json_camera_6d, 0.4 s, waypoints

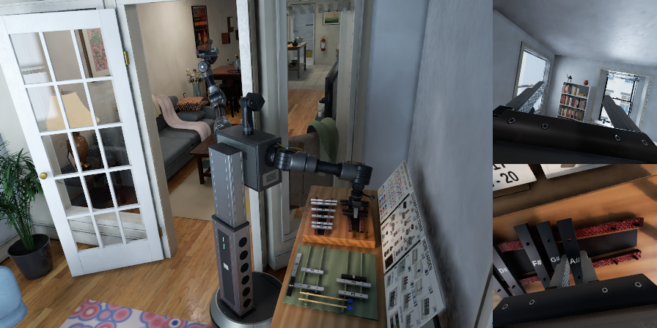R 647 300 2076, 6 91 41, -24 41 -88, 21. L -251 -706 2164, -4 9 -100, -100 8 5, 110. Base. Camera 1241, -6 -91 -40
{"right": {"position": [0.647, 0.300, 2.076], "rotation": [0.968, 0.044, -0.247, -0.243, 0.410, -0.879], "gripper": 0.021}, "left": {"position": [-0.251, -0.706, 2.164], "rotation": [-0.084, -0.993, -0.082, -0.995, 0.080, 0.051], "gripper": 0.110}, "base": [0.000, 0.000, 0.000]}

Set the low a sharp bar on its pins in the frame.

{"right": {"position": [0.647, 0.301, 2.078], "rotation": [0.968, 0.044, -0.247, -0.243, 0.410, -0.879], "gripper": 0.012}, "left": {"position": [-0.251, -0.706, 2.164], "rotation": [-0.084, -0.993, -0.082, -0.995, 0.080, 0.051], "gripper": 0.110}, "base": [0.000, 0.000, 0.000]}
